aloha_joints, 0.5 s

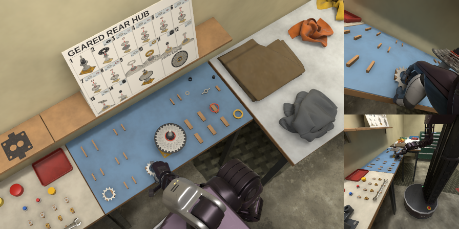R joints -18 12 -29 110 -30 -58 71, 345 -76 800, 16 19 -97, 90 -43 7, 10, tips 14 24 90, 15 55 92, 5 37 63, -8 33 56, -18 33 50. Torso joints 785. Base. Camera 14 113 2256, 30 -26 -92, -67 -74 -1
[-0.307, 0.204, -0.507, 1.912, -0.530, -1.008, 1.236, 0.12, 0.014, 0.024, 0.090, 0.015, 0.055, 0.092, 0.005, 0.037, 0.063, -0.008, 0.033, 0.056, -0.018, 0.033, 0.050, 0.785, 0.000, 0.000, 0.000]

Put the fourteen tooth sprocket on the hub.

[-0.308, 0.205, -0.506, 1.910, -0.526, -1.008, 1.236, 0.03, 0.014, 0.029, 0.090, 0.015, 0.048, 0.092, 0.005, 0.037, 0.063, -0.008, 0.033, 0.055, -0.017, 0.033, 0.050, 0.785, 0.000, 0.000, 0.000]
